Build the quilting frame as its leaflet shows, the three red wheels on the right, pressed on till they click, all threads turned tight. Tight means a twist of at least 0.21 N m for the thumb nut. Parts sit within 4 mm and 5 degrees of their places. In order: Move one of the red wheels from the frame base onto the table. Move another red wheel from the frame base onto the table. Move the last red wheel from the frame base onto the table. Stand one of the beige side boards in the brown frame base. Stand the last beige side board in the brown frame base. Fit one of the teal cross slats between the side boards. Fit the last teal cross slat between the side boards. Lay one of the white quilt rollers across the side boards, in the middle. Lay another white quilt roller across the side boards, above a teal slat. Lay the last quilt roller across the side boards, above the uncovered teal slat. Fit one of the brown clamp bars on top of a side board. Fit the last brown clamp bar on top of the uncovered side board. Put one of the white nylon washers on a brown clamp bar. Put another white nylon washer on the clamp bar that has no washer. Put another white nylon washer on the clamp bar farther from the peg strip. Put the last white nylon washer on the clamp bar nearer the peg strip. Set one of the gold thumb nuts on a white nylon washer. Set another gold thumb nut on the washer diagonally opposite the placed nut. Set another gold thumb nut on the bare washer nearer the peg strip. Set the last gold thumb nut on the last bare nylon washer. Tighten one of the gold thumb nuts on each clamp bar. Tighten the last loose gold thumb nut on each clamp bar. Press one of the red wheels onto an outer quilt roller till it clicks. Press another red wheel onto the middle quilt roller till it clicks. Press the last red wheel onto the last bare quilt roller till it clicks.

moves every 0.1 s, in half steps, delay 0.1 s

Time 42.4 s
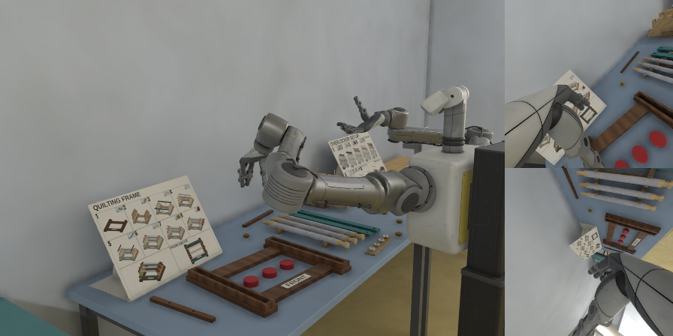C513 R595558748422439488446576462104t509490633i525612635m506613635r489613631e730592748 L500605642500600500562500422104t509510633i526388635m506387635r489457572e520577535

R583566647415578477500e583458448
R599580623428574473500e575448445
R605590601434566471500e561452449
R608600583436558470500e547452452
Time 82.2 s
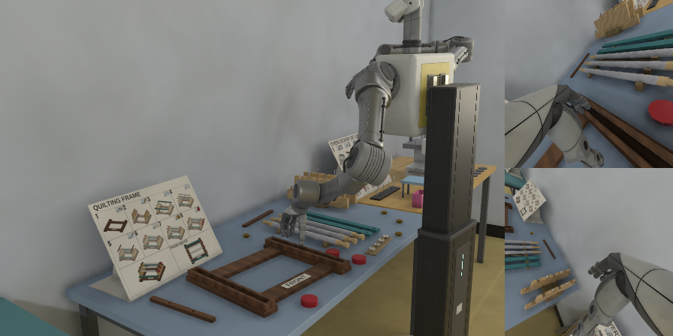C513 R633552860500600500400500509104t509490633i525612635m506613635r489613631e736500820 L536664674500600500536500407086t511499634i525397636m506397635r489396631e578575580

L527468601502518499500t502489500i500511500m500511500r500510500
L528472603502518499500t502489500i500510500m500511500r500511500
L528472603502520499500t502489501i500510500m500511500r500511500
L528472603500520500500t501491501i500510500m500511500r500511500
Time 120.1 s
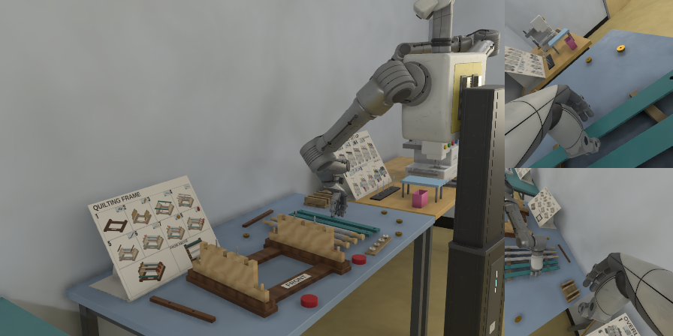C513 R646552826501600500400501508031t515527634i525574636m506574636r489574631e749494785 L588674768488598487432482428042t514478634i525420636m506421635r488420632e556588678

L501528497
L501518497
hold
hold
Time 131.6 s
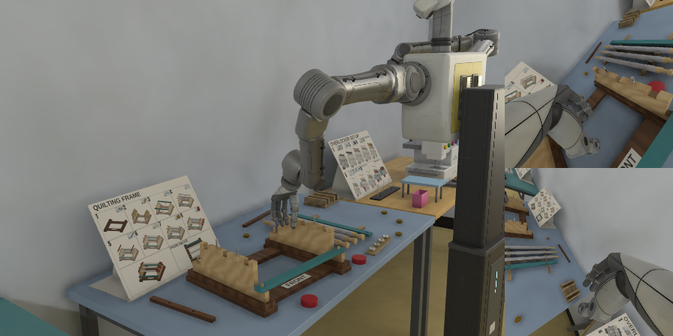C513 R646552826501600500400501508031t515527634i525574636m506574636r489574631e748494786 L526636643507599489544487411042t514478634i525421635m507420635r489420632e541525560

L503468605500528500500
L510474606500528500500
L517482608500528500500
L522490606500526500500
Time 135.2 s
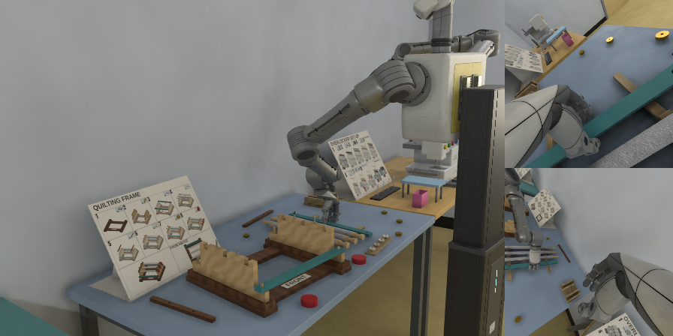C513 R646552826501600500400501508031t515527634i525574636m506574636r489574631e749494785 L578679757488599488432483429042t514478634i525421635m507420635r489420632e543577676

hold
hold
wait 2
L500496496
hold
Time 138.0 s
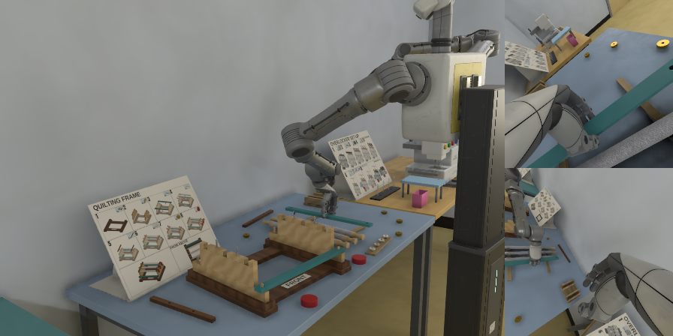C513 R646552826500600500400501508031t515527634i525574636m506574636r489574631e749494785 L575668755488598487437483425026t515473634i525431635m506431635r489432632e536573671

L430436447499464498500t501483496
L427440444500464500500t501483496e457472423
L424444443500462500500t501483496
L424446443498462501500t501483496
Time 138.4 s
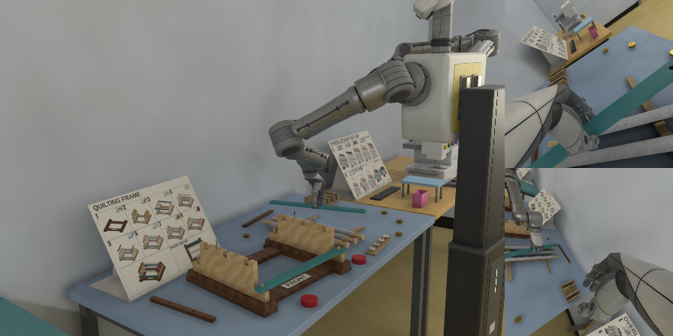C513 R646552826501600500400501508031t515527634i525574636m506574636r489574631e749494785 L562654745492599485457483411026t515473634i525431635m506431635r489432632e526568653

L423450441497462499500t501483496
L423450441500462500500t500483496
L423452439500462500500t500483496
L425452438500464500500t500483496
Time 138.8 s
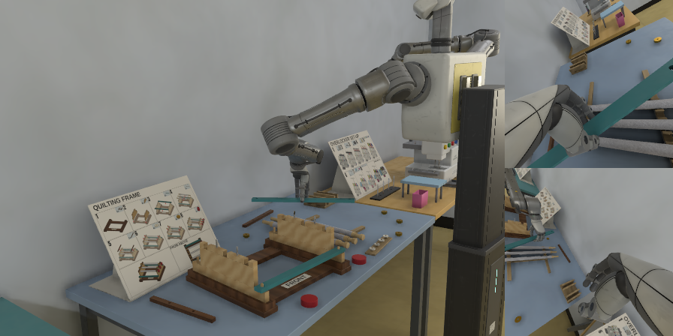C513 R646552826500600500400501508031t515527634i525574636m506574636r489574631e749494785 L548644735496599483480483404026t515473634i525431635m506431635r489432632e520562636

L424452436498464501500t500483496
L424454436498462501500t500483496e488456436
L426458436500462500500t500483496
L425458434500464500500t500483496
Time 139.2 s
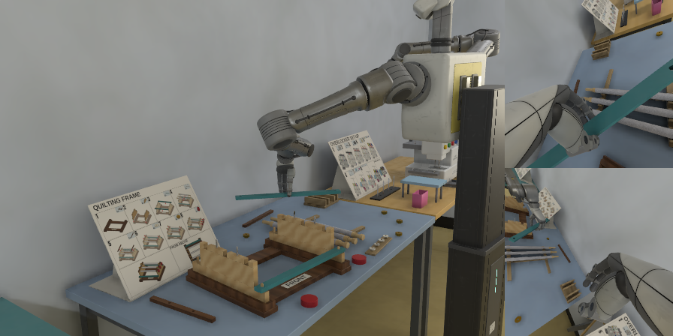C513 R646552826501600500400501508031t515527634i525574636m506574636r489574631e749494785 L530633720501599483510483402026t515473634i525431635m506431635r489432632e518555620

L424460432498464501500t500483496
L425464429498462501500t500483496
L426468427500462500500t500483496
L425472425500464500500t500483496
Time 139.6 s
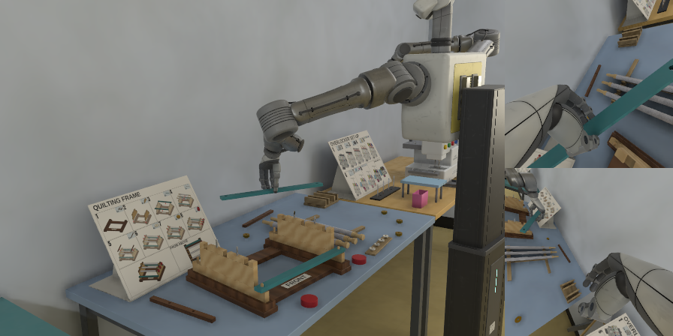C513 R646552826501600500400501508031t515527634i525574636m506574636r489574631e749494785 L515625706506599484536483408026t515473634i525431635m506431635r489432632e518546605

L427480422500464500500t500483496e509460449
L428490421498464501500t499483496m501505499
L430502421498464501500t499483496
L434518419500470500500t499483496
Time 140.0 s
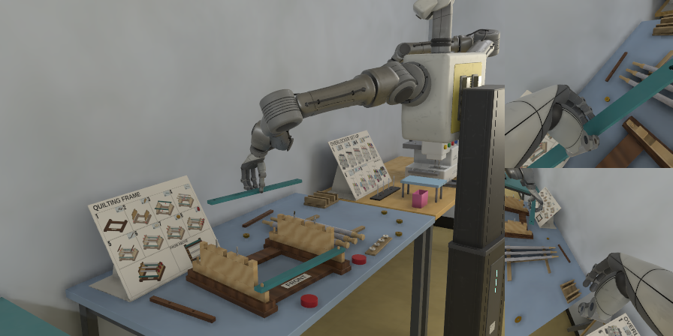C513 R646552826501600500400501508031t515527634i525574636m506574636r489574631e749494785 L499621691510599486559483421026t515473634i525431635m506431635r489432632e520538593

L443540424500482500500t499483496
L453562433t499482496m499504498
L465580447t499482496
L475592461t499482496
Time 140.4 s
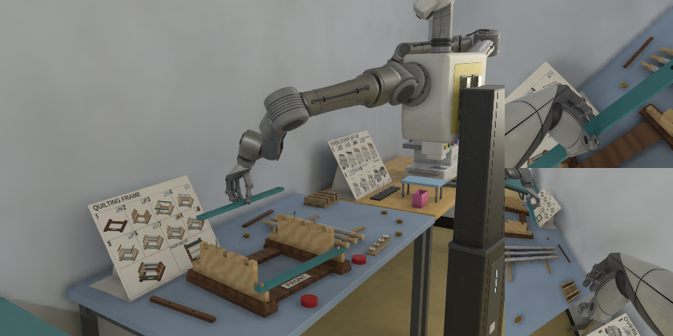C513 R646552826501600500400501508031t515527634i525574636m506574636r489574631e749494785 L488627677512598488570483430026t515474634i525432635m507432635r489432632e523538586

L487598475t499483495e506560515
L496594486t499483495e507562521
L500572496t499483495
L504552498t499483496
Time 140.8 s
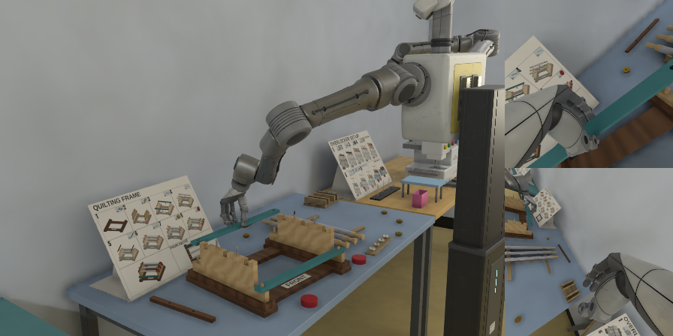C513 R646552826501600500400501508031t515527634i525574636m506574636r489574631e748494786 L483647669513598487570482430026t515473634i525432635m506431635r489432632e525549588

L504526500t499483496
Lt499483496
Lt499483496
Lt499483496
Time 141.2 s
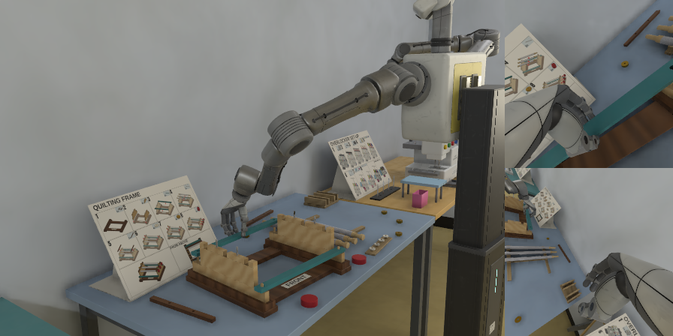C513 R646552826501600500400501508031t515527634i525574636m506574636r489574631e748494785 L483656669512598487569483430026t515474634i525432635m506431635r489433632e526554590

Lt499483496
Lt499483496
L502498499t499483496
L503498501t498483496
Lt498483496
Lt498483496
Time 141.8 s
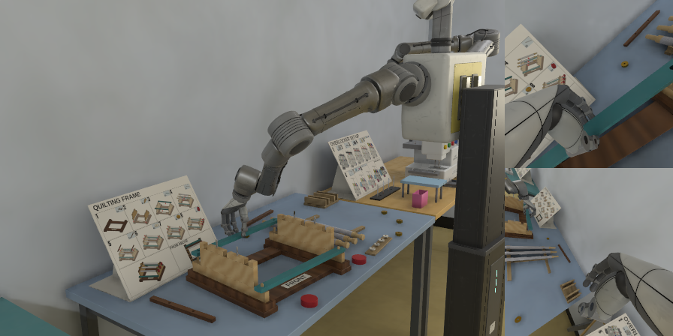C513 R646552826501600500400501508031t515527634i525574636m506574636r489574631e748494786 L483656670512598487570483430026t515474634i525432635m506431635r489433632e526554590

Lt498483496
Lt498483496
L501504497501500502500t498483496
L499516498500502506500t498483496
L500520500501504508500t498483496
L501514502t498483496
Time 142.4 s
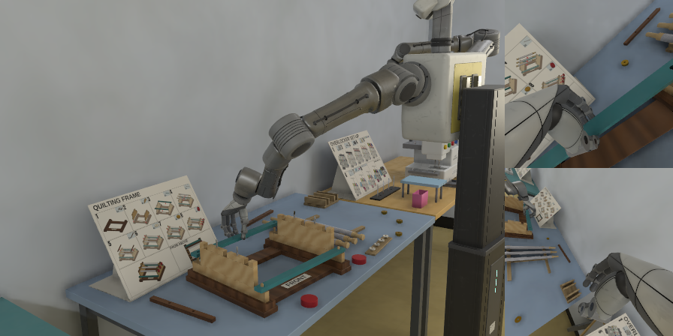C513 R646552826501600500400501508031t515527634i525574636m506574636r489574631e748494786 L483659669509599487569484430026t515474634i525432635m506431635r489433632e527556590

L502508499t498483496
L501510497t498483496
L501510497t498483496
Lt498483496
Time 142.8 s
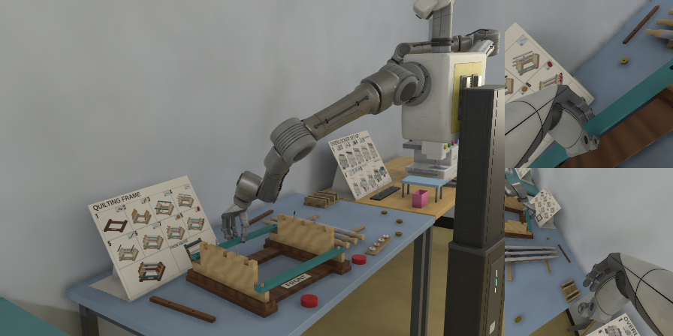C513 R646552826501600500400501508031t515527634i525574636m506574636r489574631e748494786 L483661670508599488569486429026t515474634i525432635m506431635r489433632e528559590

L502500499t498483496
Lt498483496m500505498
Lt498483496
L502500499t498483496
L502508499t498483496
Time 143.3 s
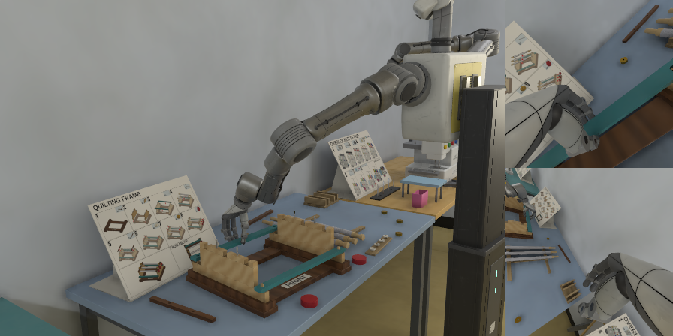C513 R646552826501600500400501508031t515527634i525574636m506574636r489574631e748494786 L483662670508599488569486429026t515474634i525432635m507432635r489433632e528560590

L502512499t497483496
L501512497t497483496
L502508499t497483496
Lt497483496
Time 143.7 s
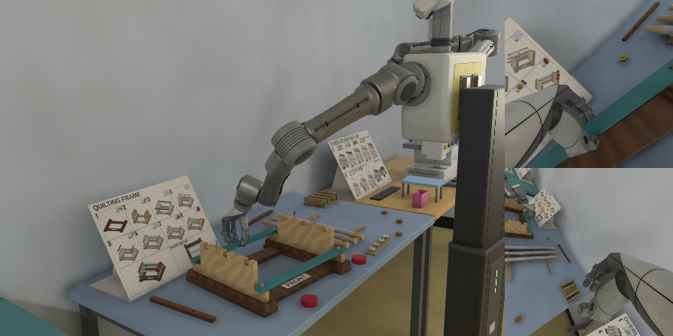C513 R646552826501600500400501508031t515527634i525574636m506574636r489574631e748494786 L483665670508599488569486429026t515474634i525432635m507432635r489433632e529562591

Lt497482496
Lt497482496i498509498
Lt497482496
Lt498491498i499504499m500502499r500502499
Lt500500499i501500500m500501500r500501500
Lt500501500m500499500r500499500
Li501499500
Lt500500501m500498500r500498500
Lt500501500i500498500r500498500
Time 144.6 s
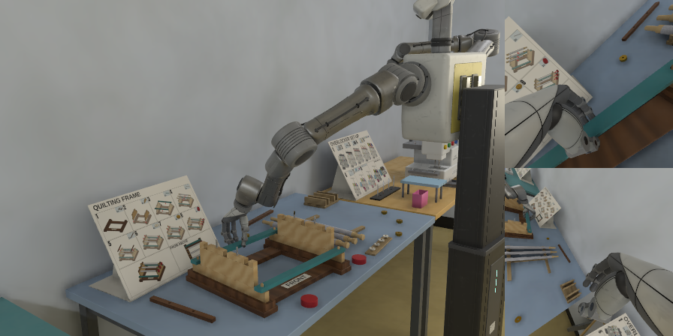C513 R646552826501600500400501508031t515527634i525574636m506574636r489574631e748494786 L483665670508599488569486429030t514476634i526430636m507430635r489431632e529562591

Lt499504499i500495499m500495500r500495500
Lt500503499i499493499m500493500r500493500
Lt500501500i499494500r500492500
L501496497t500498500
L501480497t500497500
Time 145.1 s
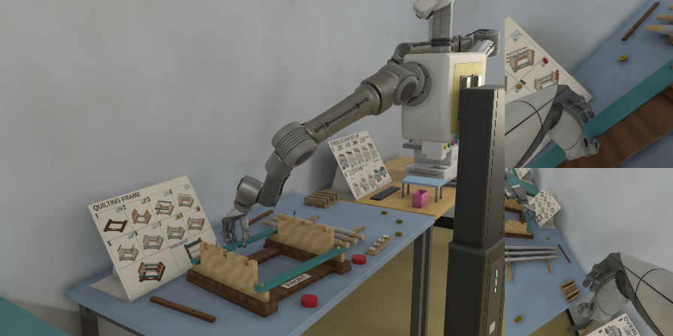C513 R646552826501600500400501508031t515527634i525574636m506574636r489574631e748494786 L483665670508599488569486429040t514479634i525424635m507424635r489424632e529562591

L503464501
L503454518500506500500
L504452540499514498500
L509458570498526496500
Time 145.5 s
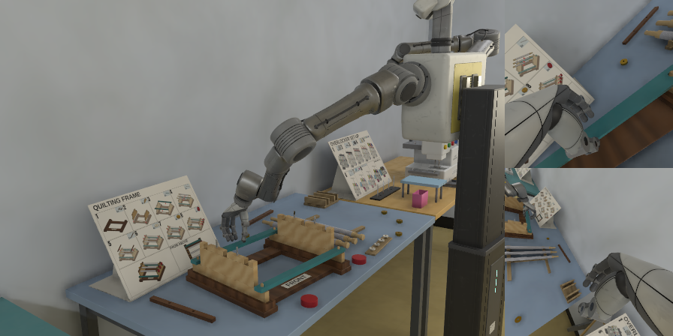C513 R646552826501600500400501508031t515527634i525574636m506574636r489574631e748494786 L483659671507599488568486428038t514477634i525423635m507423635r489421632e527558590

L517468593498534496500
L526480604497536499500e467488583
L535488605497536499500
L543494599499538498500
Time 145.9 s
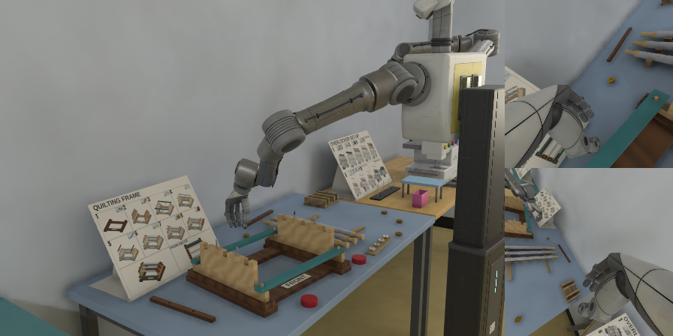C513 R646552826501600500400501508031t515527634i525574636m506574636r489574631e748494786 L486653689506599485550484415038t514476634i525423635m507423635r489421632e521554603

L550498594499538498500
L557502589497536499500
L564506586497536499500
L571510583497538499500
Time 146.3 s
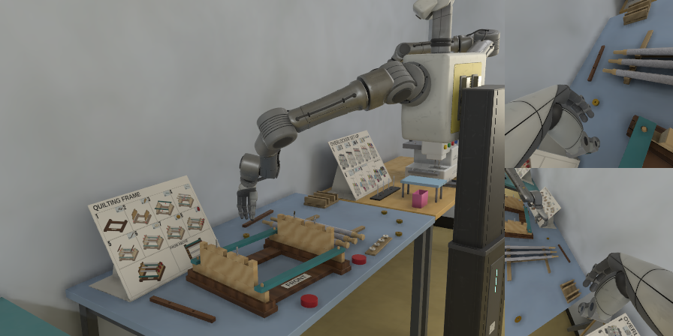C513 R646552826501600500400501508031t515527634i525574636m506574636r489574631e749494785 L495653709503598482526482405038t514476634i525423635m507423635r489421632e518555619

L577510576497538499500e501506582
L583510569497538499500e504506578
L589510563497536499500e509508574
L595510556497536499500e512510571
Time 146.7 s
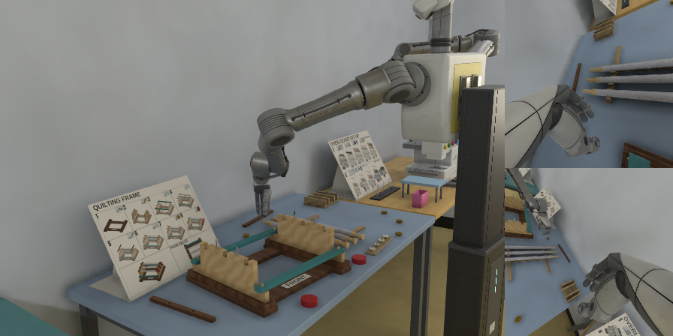C513 R646552826501600500400501508031t515527634i525574636m506574636r489574631e749494785 L511655726498598479499479402038t514476634i525423635m507423635r489421632e518556635

L597508551498536501500e515508567
L598508544498538501500
L600506538497538499500
L603506535497536499500
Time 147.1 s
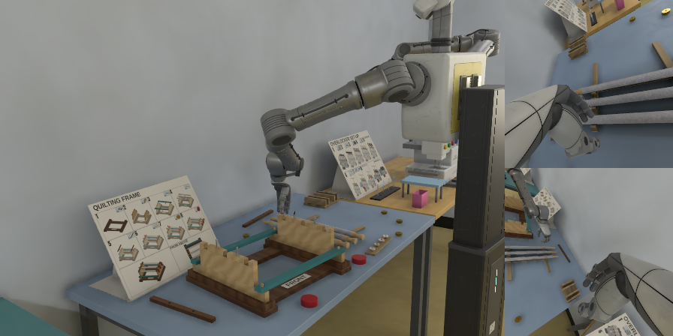C513 R646552826501600500400501508031t515527634i525574636m506574636r489574631e749494785 L530658737492597479473477406038t514476634i525423635m507423635r489421632e521558649

L604504531497536499500
L605506523498536501500
L604508522498536501500
L590518514498532501500
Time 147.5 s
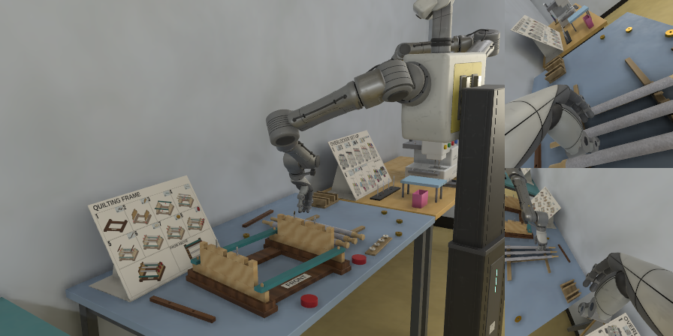C513 R646552826501600500400501508031t515527634i525574636m506574636r489574631e749494785 L552659745486597480449475418038t514476634i525423635m507423635r489421632e525561661

L569526510500528500500
L540534503500518500500e525516535
L517536499
L501522497
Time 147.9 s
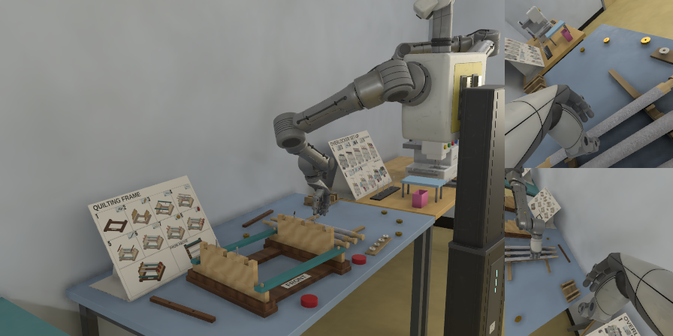C513 R646552826501600500400501508031t515527634i525574636m506574636r489574631e749494785 L567665748482597482434474430038t514476634i525423635m507423635r489421632e531564670

hold
L498498496
hold
hold
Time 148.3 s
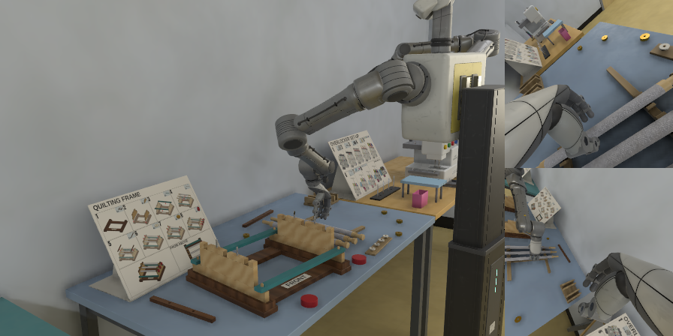C513 R646552826501600500400501508031t515527634i525574636m506574636r489574631e749494785 L567668748482597482434474430038t514476634i525423635m507423635r489421632e532566671

hold
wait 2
L500498496
hold
hold
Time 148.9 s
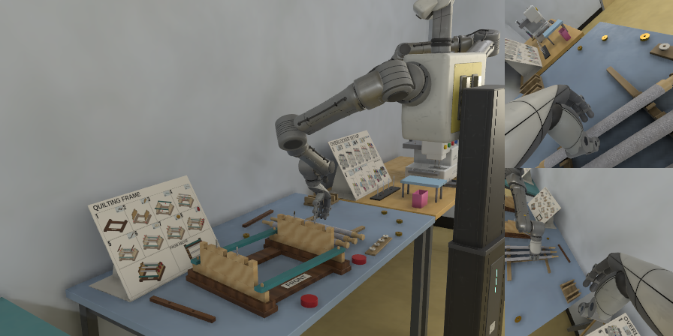C513 R646552826501600500400501508031t515527634i525574636m506574636r489574631e749494785 L567668747482597482434474430038t514476634i525423635m507423635r489421632e532566671

hold
L499510498i500501500r500501499
L499520498t500495500i500503500m500501500
L500532496t500499500i500501500r500501500
L499536498500500500500t500497500i500502500
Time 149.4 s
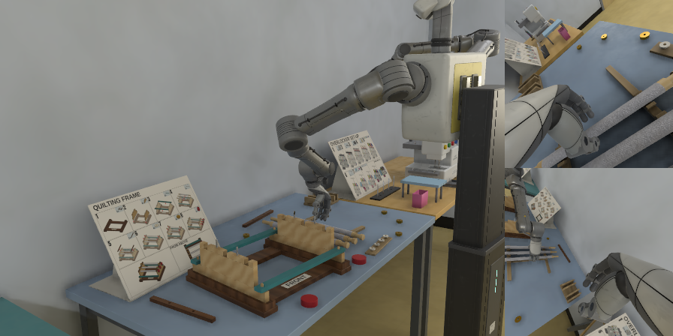C513 R646552826501600500400501508031t515527634i525574636m506574636r489574631e749494785 L567670747482597482434474430037t514476634i525423635m507423635r489422631e533567671

L499534498t500502500i500499500
L499526498
hold
L501502497
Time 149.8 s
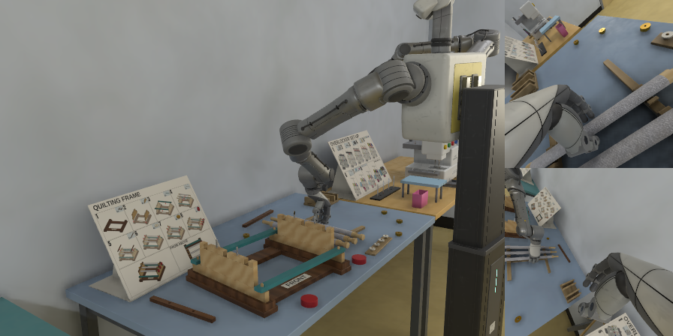C513 R646552826501600500400501508031t515527634i525574636m506574636r489574631e749494785 L566677748482597481434474430035t514475634i525424635m507424635r489423632e536571672

hold
hold
Lt500498500i500504500m500503500r500504500
Lt501496500i500505500m500504500r500505500
Li500505500m500504500r500506500
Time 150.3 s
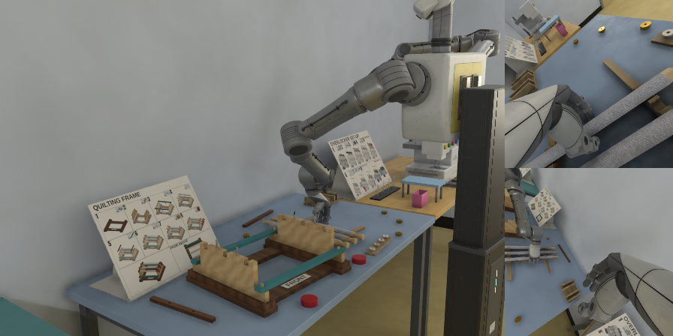C513 R646552826501600500400501508031t515527634i525574636m506574636r489574631e749494785 L566678748482597481434474430035t514475634i525424635m507424635r489424632e537572672

Lt501497500i500505500m500504500r500506500
Lt500497500i500505500m500504500r500506500
Li500505500m500504500r500506500
Lt500497501i500505500m500504501r500506500
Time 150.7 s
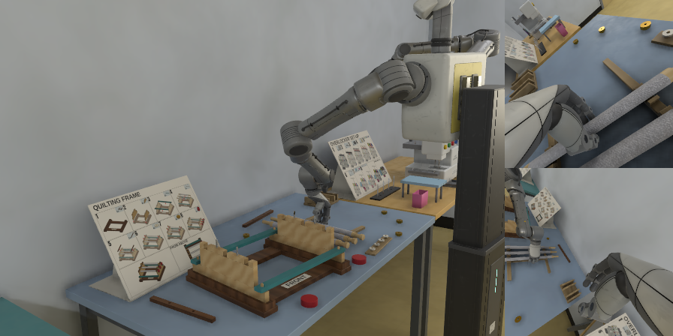C513 R646552826501600500400501508031t515527634i525574636m506574636r489574631e749494785 L566678748482597481434474430024t515471634i525431636m507430635r489432632e537572672

Lt500501500i500501499m500504500r500500499
Lm500505500r500499499
Li500499500m500506500
Lt501493499i500502500m500501499
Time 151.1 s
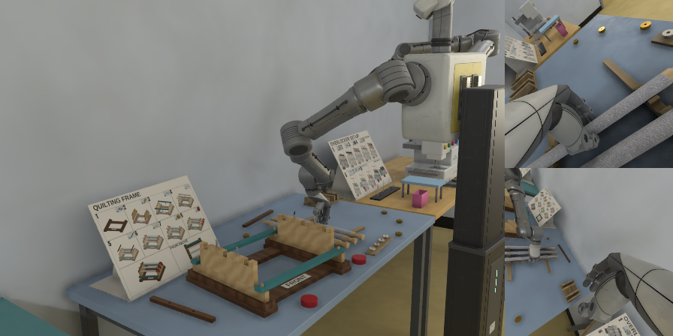C513 R646552826501600500400501508031t515527634i525574636m506574636r489574631e749494785 L566678748482597481434474430022t515472634i525434635m507434636r489434631e537572672

Lt501486497i499506499m500501498r500501500
Lt502480495i499509497m500503497
Lt502482495i499509497m500506497r500502500
L501488497t501483496
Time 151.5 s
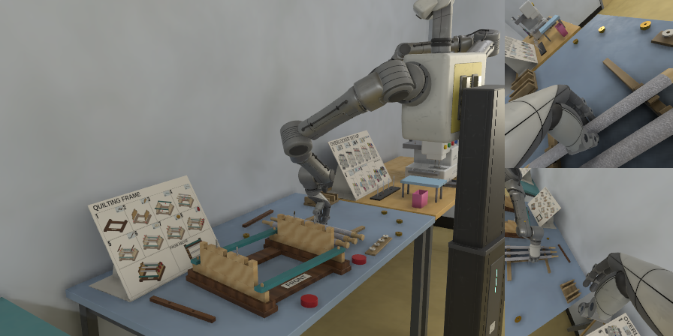C513 R646552826501600500400501508031t515527634i525574636m506574636r489574631e749494785 L566678748482597481434474430020t515469634i525434635m507434635r489433631e537572672

L501470497t501483496r500503499
L498444496502506499500t501483496
L497418493501516497500t501483495
L492400486503526497500t501483495e457420501
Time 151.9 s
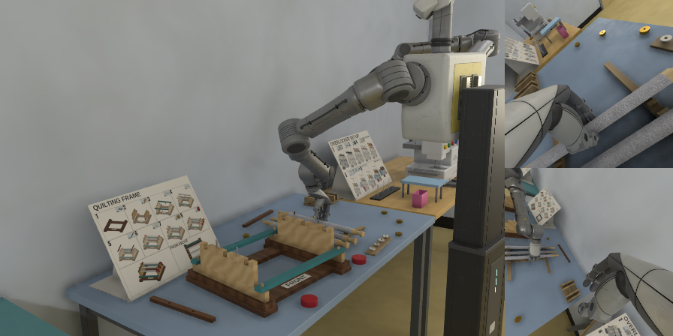C513 R646552826501600500400501508031t515527634i525574636m506574636r489574631e749494785 L566674748482597482433474430019t515469634i525434635m507434635r489434631e534568671

L486392478502532495500t501483495
L480394467502534495500t501483495
L471396456502536495500t501483495
L463406442501536493500t501483495
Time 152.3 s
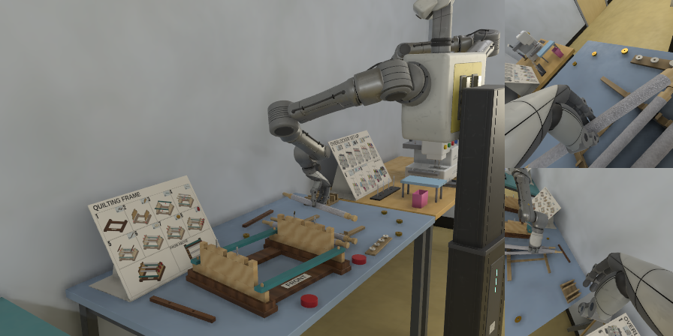C513 R646552826501600500400501508031t515527634i525574636m506574636r489574631e749494785 L564651744481598489419478446019t515469634i525434635m507434635r489434631e524551668

L456416430500538494500t501483495
L450430421500538494500t501483495
L448442416500536494500t501483495e475452439
L445454408499536492500t501483495e479460433
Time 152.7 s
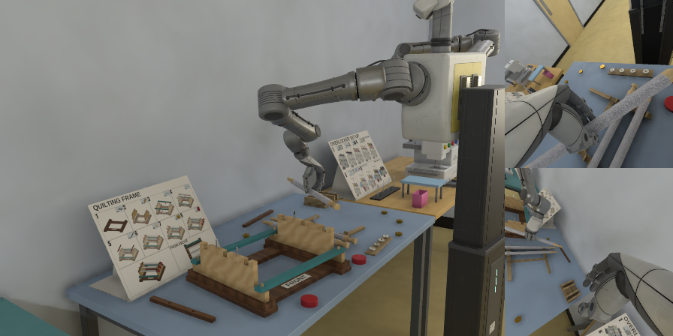C513 R646552826501600500400501508031t515527634i525574636m506574636r489574631e749494785 L555634731482598496407482469019t515469634i525434635m507434635r489434631e516537656

L443462405497536493500t501483495e483470429
L442470403498536494500t501483495m499506498e488476429
L443478400498536494500t501483495e492478434
L444484397497536493500t501483495e495478435
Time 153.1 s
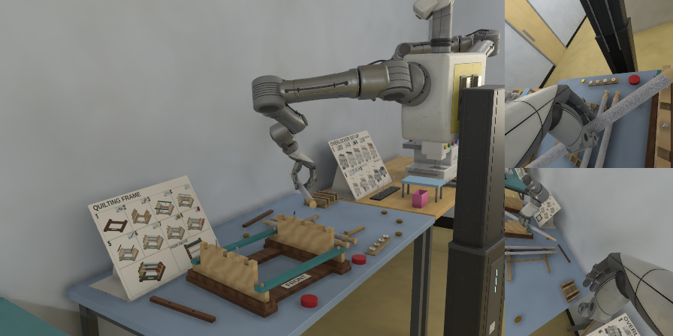C513 R646552826500600500400501508031t515527634i525574636m506574636r489574631e749494785 L544626712486599500401486494019t515469634i525434635m507434635r489434631e512530640

L445490395497536493500t501483495i499510497e498480442
L446494397498536494500t501483495
L446496397498538494500t501483495
L448500396496538495500t501483495
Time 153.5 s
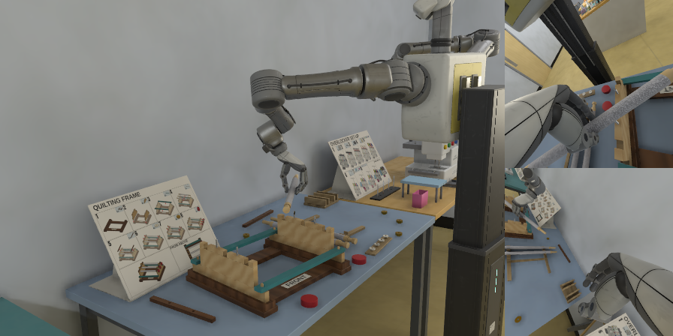C513 R646552826501600500400501508031t515527634i525574636m506574636r489574631e749494785 L533624692491600503402490520019t515469634i525434635m506434636r489434631e512525625

L449504393496536495500t501483495
L449506393496536495500t501483495e506488456
L451510393494536496500t500483495e506488463
L453516396494536496500t500483495e507494469
